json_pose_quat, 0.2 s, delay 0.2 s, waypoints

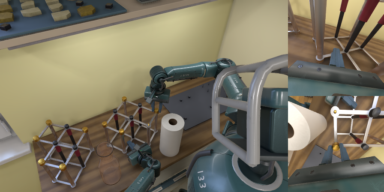R 424 -290 186, 0 0 -100, 95 31 0, 23. L 494 -144 26, 88 -39 -29, -40 -92 0, 0. Base. Camera 123 308 906, 38 -62 -69, -85 -52 -1
{"right": {"position": [0.424, -0.290, 0.186], "rotation": [0.002, 0.586, 0.810, -0.001], "gripper": 0.023}, "left": {"position": [0.494, -0.144, 0.026], "rotation": [0.125, 0.786, -0.164, 0.583], "gripper": 0.000}, "base": [0.000, 0.000, 0.000]}

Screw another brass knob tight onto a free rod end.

{"right": {"position": [0.425, -0.289, 0.185], "rotation": [0.002, 0.587, 0.809, 0.001], "gripper": 0.016}, "left": {"position": [0.494, -0.142, 0.017], "rotation": [0.121, 0.794, -0.165, 0.573]}, "base": [0.000, 0.001, 0.001]}
